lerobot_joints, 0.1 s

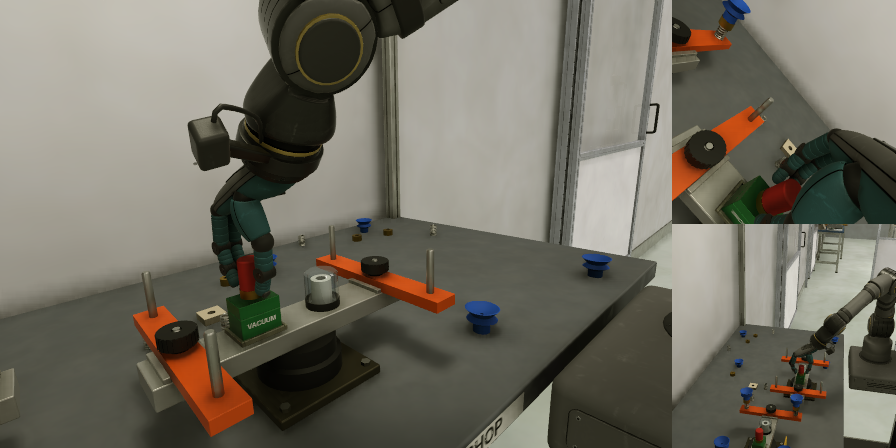R joints -92 22 -39 101 -23 42 69, 369 362 119, -1 -1 -100, 100 5 -1, 28, tips 12 19 104, 18 60 105, 3 60 105. Torso joints 519. Base. Camera 58 506 247, 76 -61 -23, -63 -77 -6
{"j1.pos": -91.9, "j2.pos": 22.2, "j3.pos": -39.3, "j4.pos": 100.6, "j5.pos": -22.8, "j6.pos": 42.4, "j7.pos": 68.8, "grip.pos": 35, "thumb_x.pos": 12.3, "thumb_y.pos": 18.9, "thumb_z.pos": 104.0, "index_x.pos": 17.7, "index_y.pos": 59.9, "index_z.pos": 104.9, "middle_x.pos": 3.4, "middle_y.pos": 60.0, "middle_z.pos": 105.2, "t1.pos": 518.9, "forward.pos": 0.0, "left.pos": 0.0, "turn_left.pos": 0.0}

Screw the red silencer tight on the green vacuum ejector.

{"j1.pos": -76.7, "j2.pos": 13.2, "j3.pos": -27.0, "j4.pos": 108.9, "j5.pos": -12.9, "j6.pos": 25.3, "j7.pos": 29.2, "grip.pos": 35, "thumb_x.pos": 12.3, "thumb_y.pos": 19.0, "thumb_z.pos": 104.0, "index_x.pos": 17.7, "index_y.pos": 60.0, "index_z.pos": 104.9, "middle_x.pos": 3.5, "middle_y.pos": 59.4, "middle_z.pos": 105.2, "t1.pos": 518.9, "forward.pos": 0.0, "left.pos": 0.0, "turn_left.pos": 0.0}
